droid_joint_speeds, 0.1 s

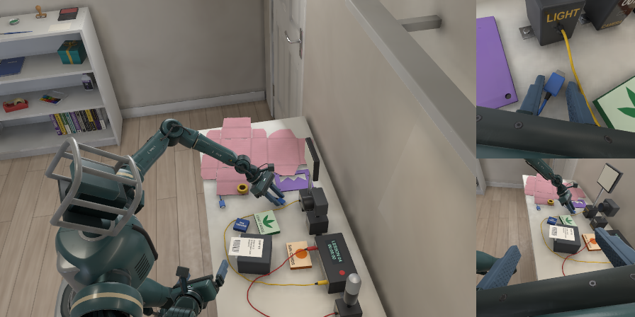R joints 33 44 11 142 -75 84 -25, 313 -138 301, 31 87 -39, 91 -14 40, 110. L joints 97 57 -126 82 -56 18 -32, 614 324 17, 61 -37 -70, -54 -84 -2, 33. Torso joints 257. Base. Camera 377 -829 1342, 6 73 -68, 99 -14 -7

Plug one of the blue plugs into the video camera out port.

[0.02, 0.00, -0.04, -0.01, -0.02, -0.01, 0.00, 0.00, 0.11, 0.33, 0.29, 0.23, -0.86, 0.30, 0.80, 0.86, 0.001, 0.000, 0.000, 0.00]
